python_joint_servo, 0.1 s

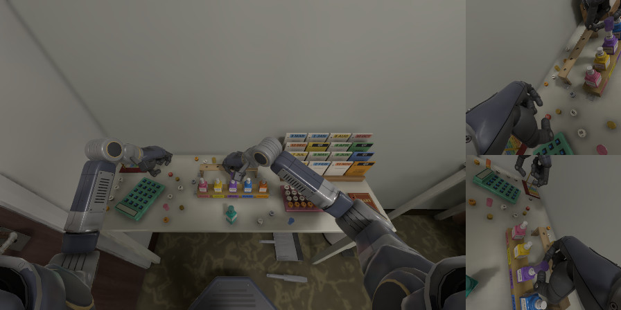R joints 27 50 -72 91 47 -67 1, 504 -1 133, 0 -1 -100, 65 76 -1, 7, tips 18 31 106, 18 61 108, 7 44 63, -10 41 56, -22 41 52. L joints 58 40 -52 93 50 -82 -24, 521 279 153, 0 0 -100, -87 49 0, 14, tips 17 -26 106, 17 -68 108, 7 -43 74, -10 -40 65, -22 -39 59. Torso joints 634. Base. Head 0 48. Camera 113 1 694, 67 0 -74, 0 -100 0
right.servo_j([0.480, 0.869, -1.257, 1.584, 0.826, -1.175, 0.025])
right.gripper.move(0.007)
right.move_thumb(0.018, 0.031, 0.106)
right.move_index(0.018, 0.061, 0.108)
right.move_middle(0.007, 0.044, 0.063)
right.move_ring(-0.010, 0.041, 0.056)
right.move_little(-0.022, 0.041, 0.052)
left.servo_j([1.006, 0.697, -0.907, 1.622, 0.870, -1.429, -0.416])
left.gripper.move(0.014)
left.move_thumb(0.017, -0.026, 0.106)
left.move_index(0.017, -0.068, 0.108)
left.move_middle(0.007, -0.043, 0.074)
left.move_ring(-0.010, -0.040, 0.065)
left.move_little(-0.022, -0.039, 0.059)
torso.move(0.634)
base.move(0.000, 0.000, 0.000)
head.move(0.001, 0.837)

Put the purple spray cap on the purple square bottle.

right.servo_j([0.485, 0.865, -1.257, 1.583, 0.832, -1.171, 0.018])
right.gripper.move(0.000)
right.move_thumb(0.019, 0.039, 0.103)
right.move_index(0.019, 0.051, 0.102)
right.move_middle(0.007, 0.045, 0.063)
right.move_ring(-0.010, 0.043, 0.055)
right.move_little(-0.021, 0.041, 0.052)
left.servo_j([1.005, 0.698, -0.907, 1.620, 0.870, -1.428, -0.417])
left.move_ring(-0.010, -0.040, 0.066)
left.move_little(-0.021, -0.040, 0.059)
head.move(-0.001, 0.837)
